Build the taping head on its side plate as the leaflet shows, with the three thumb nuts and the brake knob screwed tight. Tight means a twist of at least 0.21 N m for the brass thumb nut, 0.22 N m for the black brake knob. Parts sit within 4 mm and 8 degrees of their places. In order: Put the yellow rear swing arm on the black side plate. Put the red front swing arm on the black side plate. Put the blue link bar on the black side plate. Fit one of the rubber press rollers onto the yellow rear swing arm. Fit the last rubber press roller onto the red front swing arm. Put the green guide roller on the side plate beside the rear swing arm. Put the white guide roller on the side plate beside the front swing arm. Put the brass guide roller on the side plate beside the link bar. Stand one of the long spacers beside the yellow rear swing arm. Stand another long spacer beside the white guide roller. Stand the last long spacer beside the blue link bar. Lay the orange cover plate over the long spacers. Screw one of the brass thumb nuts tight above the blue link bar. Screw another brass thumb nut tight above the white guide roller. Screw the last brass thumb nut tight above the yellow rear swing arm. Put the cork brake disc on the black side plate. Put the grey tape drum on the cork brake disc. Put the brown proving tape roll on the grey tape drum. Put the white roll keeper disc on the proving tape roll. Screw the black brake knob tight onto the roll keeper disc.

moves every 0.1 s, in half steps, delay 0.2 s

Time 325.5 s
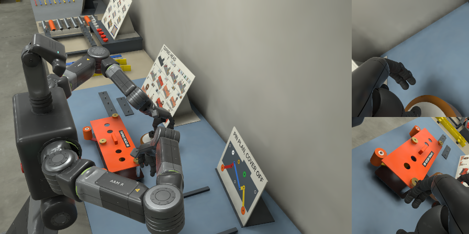C534 R477721492500600500447500585044t515517624i524576625m506576625r490540566l478539559e494667396 L486735567500600500417500444037t517473623i524420625m507421625r490459566l479461559e415672613

L468500535t498508501e456502519
L485500544t497506500e458500515
L504498543t496501500e468496512
L522498538t494496500
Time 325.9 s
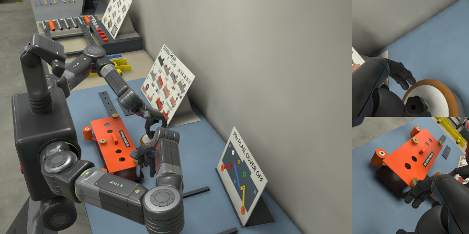C534 R476720491500600500447500585044t515517624i524576625m506576625r490540566l478539559e494667396 L478736568500600500417500444052t525488624i524420625m507421625r490459566l479461559e409672616

L539496523t493492500
L547496505t494487500
L545496483t499484500
L540494468t505482500
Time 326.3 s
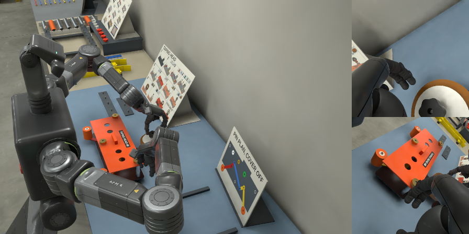C534 R476720492500600500446500584044t515517624i524576625m506576625r490540566l478539559e494667396 L479736574499600500417499444063t518498624i524420625m507421625r490459566l479461559e406671617

L523496454t512484501
L509494448t516483501
L492494450t523484502
L480494457t528488503e511496494
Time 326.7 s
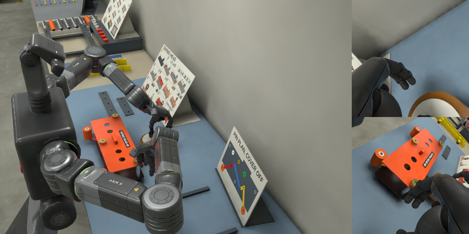C534 R476720492500600500446500584044t515517624i524576625m506576625r490540566l478539559e494667396 L485736572499600500417499444054t494490621i524420625m507421625r490459566l479461559e412672615

L472494472t532494504
L468494483t534500504
L469494480t535507504
L472494472t531513504
